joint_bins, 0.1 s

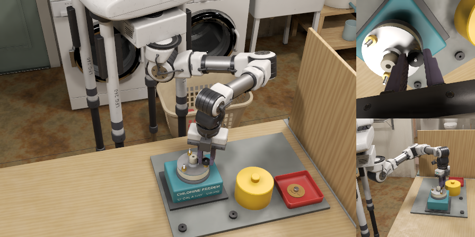R joints -44 100 74 112 74 101 155, 661 -104 149, -1 0 -100, 72 69 -1, 24. Torso joints 594. Base. Camera 1411 -679 1110, -64 41 -65, 54 84 0

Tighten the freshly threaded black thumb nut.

128 128 128 128 129 128 131 90 128 128 128 128
